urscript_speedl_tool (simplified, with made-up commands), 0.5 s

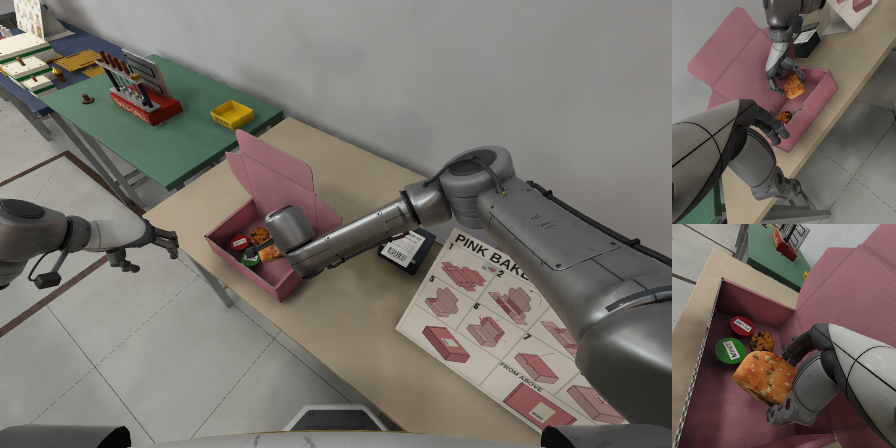R -146 650 437, 1 100 3, -41 -2 91, 64, tips 12 8 134, 26 88 135, 7 89 136, -11 47 60. L -407 560 332, -5 100 8, -82 0 -58, 62, tips 12 -12 134, 26 -90 135, 7 -90 136, -11 -43 71. Base. Head 0 52. Camera 732, 0 79 61, 100 0 0

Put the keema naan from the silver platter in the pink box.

right: speedl(in_tool([0.003, -0.003, 0.104, 0.00, 0.00, 0.00]), a=5)
right: rq_move(134)
right: set_thumb([0.000, 0.000, 0.000])
right: set_index([0.000, 0.000, 0.000])
right: set_middle([0.000, 0.000, 0.000])
right: set_ring([0.000, 0.000, 0.000])
left: speedl(in_tool([0.000, 0.001, 0.000, 0.00, 0.00, 0.00]), a=5)
left: rq_move(102)
left: set_thumb([0.000, 0.000, 0.000])
left: set_index([0.000, 0.000, 0.000])
left: set_middle([0.000, 0.000, 0.000])
left: set_ring([0.000, 0.000, 0.000])
set_base([0.000, 0.000, 0.000])
set_head([0.00, 0.00])
